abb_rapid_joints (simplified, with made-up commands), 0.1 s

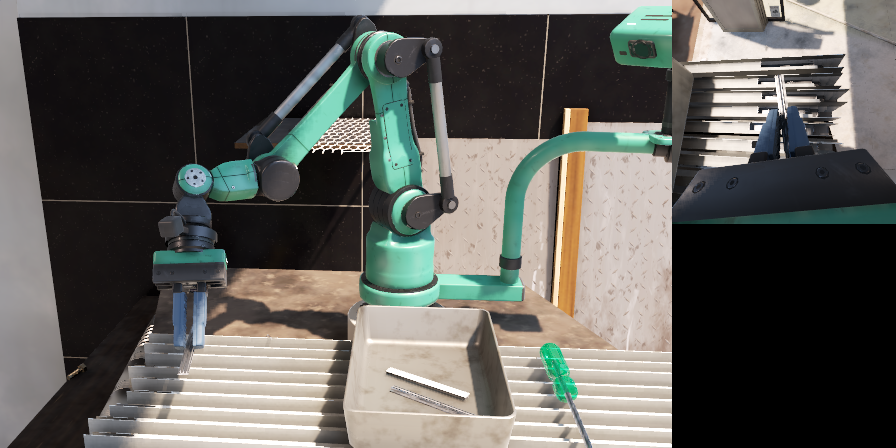R joints 60 10 133 37 78 106, 249 -223 1037, 62 11 -78, 17 -98 0, 8. Camera 916 1 1378, -95 -9 -30, -9 100 -1
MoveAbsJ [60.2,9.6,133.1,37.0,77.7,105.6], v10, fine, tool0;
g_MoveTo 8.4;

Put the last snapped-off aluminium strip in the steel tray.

MoveAbsJ [55.4,3.4,129.7,37.8,80.7,101.7], v300, fine, tool0;
g_MoveTo 0.4;
